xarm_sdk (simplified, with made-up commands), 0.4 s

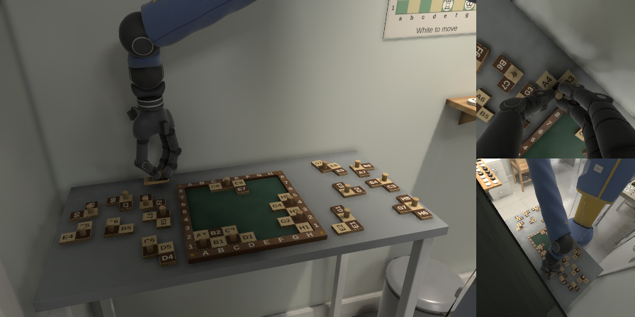R 918 12 57, 6 -1 -100, 30 -95 3, 2, tips 0 -12 177, 15 14 178, -15 12 178. Camera 96 300 514, 75 -49 -45, -56 -83 -2
arm.set_servo_cartesian([917.7, 12.1, 57.0, 178.1, -3.1, 17.3])
arm.set_gripper_position(9)
arm.move_thumb(0.0, -11.6, 176.7)
arm.move_index(15.2, 13.8, 178.2)
arm.move_middle(-15.2, 11.5, 178.5)

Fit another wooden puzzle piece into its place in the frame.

arm.set_servo_cartesian([849.5, 13.8, 78.7, 178.3, -2.8, -10.6])
arm.set_gripper_position(0)
arm.move_thumb(0.0, -9.0, 175.6)
arm.move_index(15.2, 11.5, 178.0)
arm.move_middle(-15.2, 9.5, 178.4)
